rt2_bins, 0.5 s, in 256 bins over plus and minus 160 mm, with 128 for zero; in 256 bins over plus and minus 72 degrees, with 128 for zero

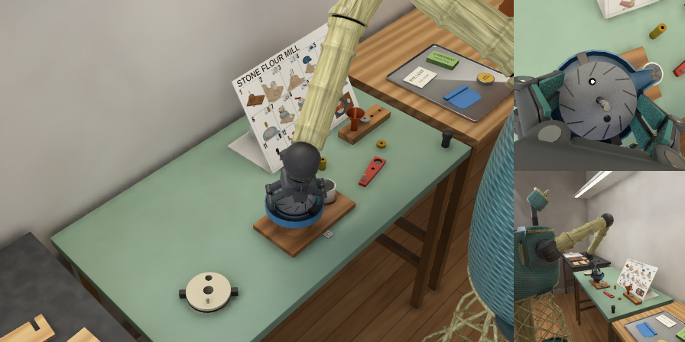R 632 -13 109, 23 -31 -92, -80 -60 0, 109. Base. Camera 116 1023 1299, 38 -62 -69, -87 -49 -3

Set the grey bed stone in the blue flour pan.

0 128 128 119 128 128 128 37 128 128 128
